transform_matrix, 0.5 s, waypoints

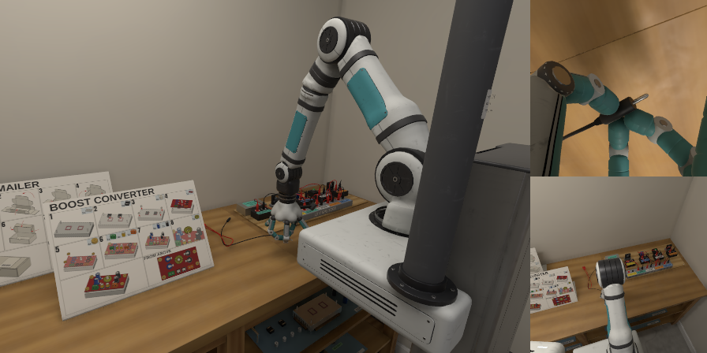R 473 -42 75, 2 -5 -100, -26 96 -5, 10, tips 0 -14 132, 102 -33 138, 7 11 132, -8 11 132, -107 -35 134. Base. Camera -198 587 570, 76 -59 -28, -61 -79 4
matrix: -0.966 -0.258 0.022 0.473 -0.259 0.965 -0.046 -0.042 -0.009 -0.050 -0.999 0.075; gripper: 0.010; thumb: 0.000 -0.014 0.132; index: 0.102 -0.033 0.138; middle: 0.007 0.011 0.132; ring: -0.008 0.011 0.132; little: -0.107 -0.035 0.134
base: 0.000 0.000 0.000

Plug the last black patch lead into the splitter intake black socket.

matrix: -0.953 -0.301 0.012 0.432 -0.302 0.952 -0.053 -0.087 0.004 -0.054 -0.999 0.150; gripper: 0.008; thumb: 0.000 -0.013 0.131; middle: 0.006 0.010 0.131; ring: -0.008 0.010 0.131
